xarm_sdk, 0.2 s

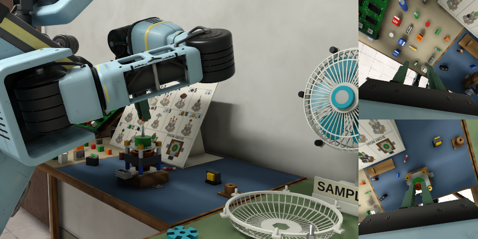R 432 -64 190, 26 -4 -96, -13 -99 0, 16. L 402 330 168, 0 1 -100, 35 -94 -1, 47. Base. Camera -249 -971 371, 66 73 -17, 75 -66 1
right.set_servo_cartesian([432.3, -64.4, 189.7, 180.0, -15.2, -7.7])
right.set_gripper_position(126)
left.set_servo_cartesian([402.0, 330.3, 168.2, -179.7, 0.0, 20.2])
left.set_gripper_position(365)
base.move(0.0, 0.0, 0.0)

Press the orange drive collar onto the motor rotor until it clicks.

right.set_servo_cartesian([429.1, -61.3, 187.7, 180.0, -15.2, -7.7])
right.set_gripper_position(0)
left.set_servo_cartesian([402.1, 330.3, 168.6, -179.7, -0.1, 20.2])
base.move(0.1, 0.0, 0.0)
